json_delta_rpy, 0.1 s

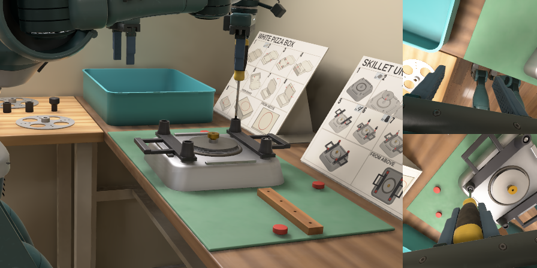R 575 -1 1035, 0 0 -100, -65 -76 0, 29. L 400 296 1011, 1 -1 -100, 0 -100 1, 80. Base. Camera -233 -1226 1241, 49 84 -25, 87 -49 6

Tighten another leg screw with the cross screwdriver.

{"right": {"position": {"x": -0.4, "y": -0.1, "z": 0.0}, "rotation": {"roll": 0.0, "pitch": 0.1, "yaw": -12.1}, "grip": 0.00}}
